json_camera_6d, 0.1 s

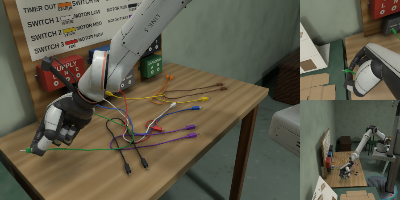R -295 134 635, -49 86 -15, -42 -9 90, 0, tips 25 51 154, 26 79 157, 9 65 88, -15 62 78, -32 60 71. Base. Camera 497, -4 -88 -48
{"arm": {"position": [-0.295, 0.134, 0.635], "rotation": [-0.762, -0.507, -0.403, -0.420, -0.086, 0.903], "gripper": 0.000, "thumb": [0.025, 0.051, 0.154], "index": [0.026, 0.079, 0.157], "middle": [0.009, 0.065, 0.088], "ring": [-0.015, 0.062, 0.078], "little": [-0.032, 0.060, 0.071]}, "base": [0.000, 0.000, 0.000]}

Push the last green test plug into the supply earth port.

{"arm": {"position": [-0.295, 0.134, 0.635], "rotation": [-0.765, -0.504, -0.402, -0.419, -0.085, 0.904], "gripper": 0.000, "thumb": [0.027, 0.060, 0.150], "index": [0.028, 0.070, 0.152], "middle": [0.009, 0.065, 0.089], "ring": [-0.015, 0.062, 0.078], "little": [-0.031, 0.059, 0.072]}, "base": [0.000, 0.000, 0.000]}
